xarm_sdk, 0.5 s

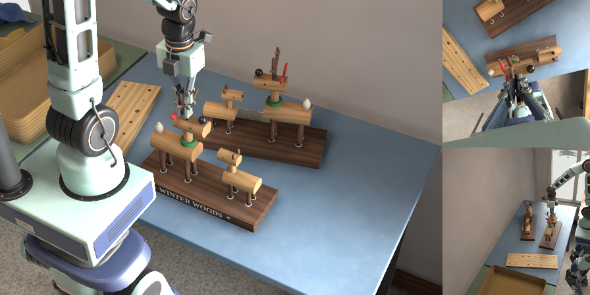R 327 -34 280, -2 -1 -100, 2 -100 1, 7. Base. Camera -602 -708 1208, 63 38 -68, 51 -86 -2
arm.set_servo_cartesian([327.5, -34.0, 280.2, 179.6, 1.0, 1.0])
arm.set_gripper_position(42)
base.move(0.0, 0.0, 0.0)

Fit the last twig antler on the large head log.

arm.set_servo_cartesian([327.3, -34.0, 271.3, 179.6, 0.9, 1.0])
arm.set_gripper_position(0)
base.move(-0.1, 0.1, 0.0)
